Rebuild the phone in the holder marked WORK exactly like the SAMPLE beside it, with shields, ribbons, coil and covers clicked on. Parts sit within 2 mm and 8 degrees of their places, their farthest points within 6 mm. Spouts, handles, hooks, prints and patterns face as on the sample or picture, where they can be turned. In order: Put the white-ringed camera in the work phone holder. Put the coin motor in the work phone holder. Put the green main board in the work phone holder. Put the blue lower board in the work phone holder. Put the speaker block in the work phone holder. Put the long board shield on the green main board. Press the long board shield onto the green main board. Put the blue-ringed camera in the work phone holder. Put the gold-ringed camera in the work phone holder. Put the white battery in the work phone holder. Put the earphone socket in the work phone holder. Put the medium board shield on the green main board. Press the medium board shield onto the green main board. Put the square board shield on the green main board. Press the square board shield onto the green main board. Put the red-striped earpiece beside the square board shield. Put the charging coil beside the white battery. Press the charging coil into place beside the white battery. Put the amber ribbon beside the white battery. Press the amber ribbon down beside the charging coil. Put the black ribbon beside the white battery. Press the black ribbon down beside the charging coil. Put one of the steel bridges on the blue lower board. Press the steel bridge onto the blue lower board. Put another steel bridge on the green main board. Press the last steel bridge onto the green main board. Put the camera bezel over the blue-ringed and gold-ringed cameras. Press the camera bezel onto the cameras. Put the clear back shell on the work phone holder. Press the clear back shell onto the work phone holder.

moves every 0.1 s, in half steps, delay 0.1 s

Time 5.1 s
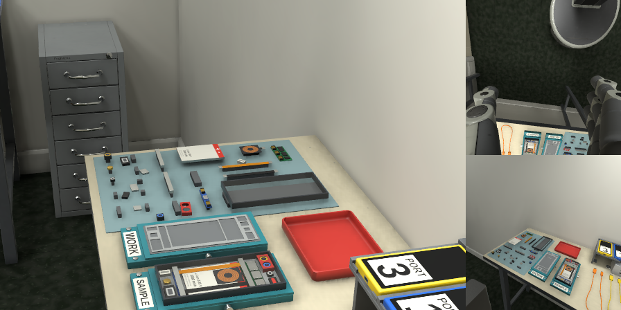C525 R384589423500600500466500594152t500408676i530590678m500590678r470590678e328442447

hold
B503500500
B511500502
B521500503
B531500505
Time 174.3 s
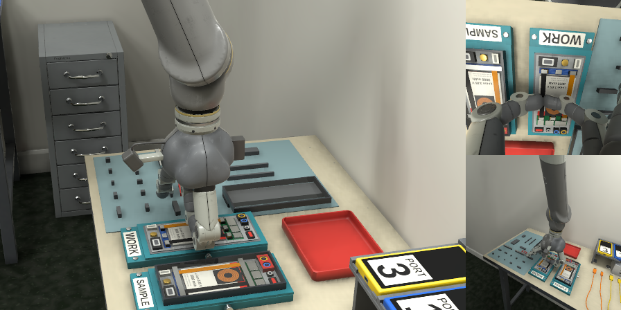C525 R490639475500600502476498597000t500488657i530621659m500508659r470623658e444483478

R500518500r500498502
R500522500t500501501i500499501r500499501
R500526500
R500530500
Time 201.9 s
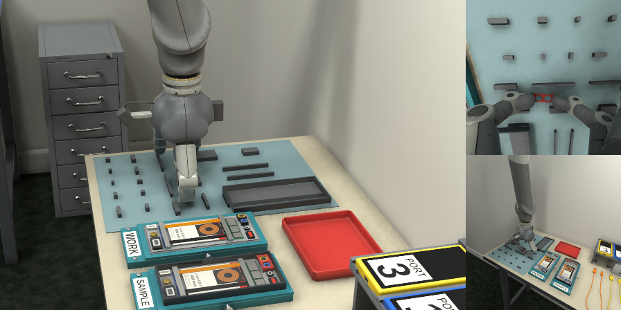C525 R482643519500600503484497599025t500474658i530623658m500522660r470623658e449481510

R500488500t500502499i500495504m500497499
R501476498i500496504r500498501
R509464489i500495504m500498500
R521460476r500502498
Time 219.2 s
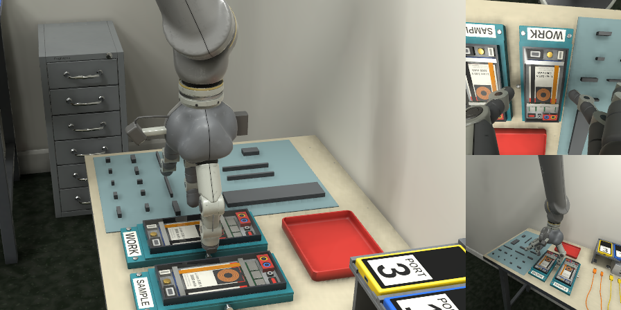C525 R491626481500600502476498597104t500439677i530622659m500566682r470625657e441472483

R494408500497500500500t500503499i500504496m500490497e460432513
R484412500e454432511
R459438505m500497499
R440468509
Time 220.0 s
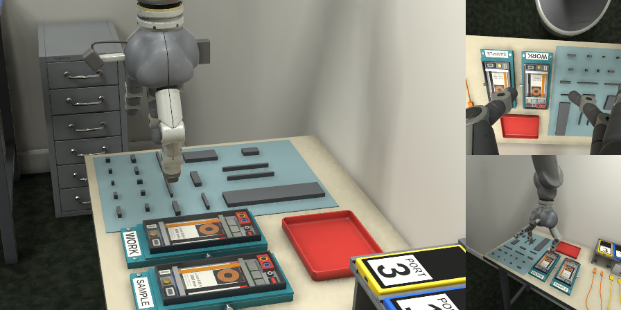C525 R476607482501600501476499597090t500442676i530624658m500555678r470625657e426452487

R489500501
hold
hold
hold
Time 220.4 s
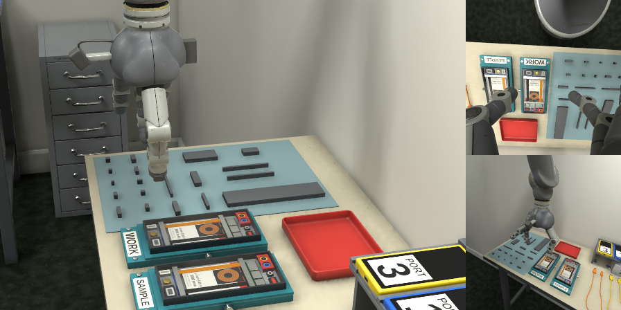C525 R474607483500600500476500597090t500442676i530625657m500555678r470625657e425452487

hold
hold
hold
hold
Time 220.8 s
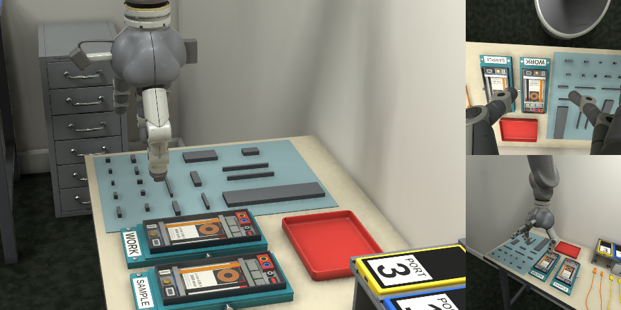C525 R474607483500600500476500597090t500442676i530625657m500555678r470625657e426452487

hold
hold
hold
hold
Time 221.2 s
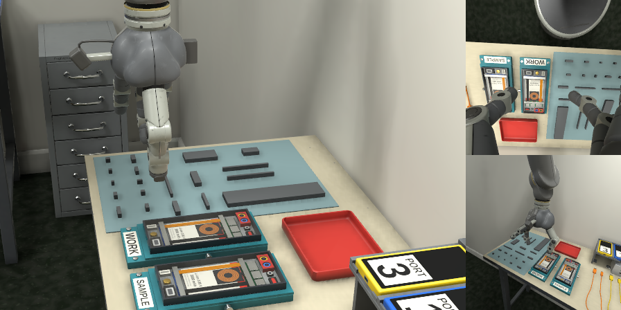C525 R474607483500600500476500597090t500442676i530625657m500555678r470625657e426452487

done
